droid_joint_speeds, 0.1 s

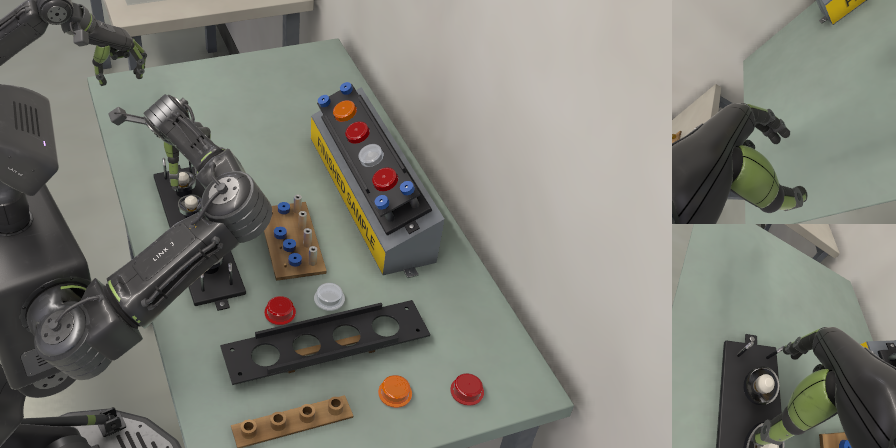R joints 115 -1 -95 95 88 -59 52, 386 184 90, -1 -3 -100, 64 77 -3, 95, tips 15 -9 124, 21 101 126, 6 101 125, -10 40 66, -22 39 60. L joints 120 97 -87 110 91 -86 11, 370 474 133, 1 1 -100, -100 4 -1, 62, tips 15 -8 124, 24 -85 125, 7 -85 125, -10 -40 66, -21 -39 60. Torso joints 301. Base. Camera -95 -1113 1261, 40 60 -70, 86 -51 5

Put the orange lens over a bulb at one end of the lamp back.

[0.00, 0.00, 0.00, 0.00, 0.00, 0.00, 0.00, 0.00, 0.000, 0.000, 0.000, 0.000, 0.000, 0.000, 0.000, 0.000, 0.000, 0.000, 0.000, 0.000, 0.000, 0.000, 0.000, 0.00, 0.00, 0.00, 0.00, 0.00, 0.00, 0.00, 0.35, 0.000, 0.000, 0.000, 0.000, 0.000, 0.000, 0.000, 0.000, 0.000, 0.000, 0.000, 0.000, 0.000, 0.000, 0.000, 0.000, 0.000, 0.000, 0.00]
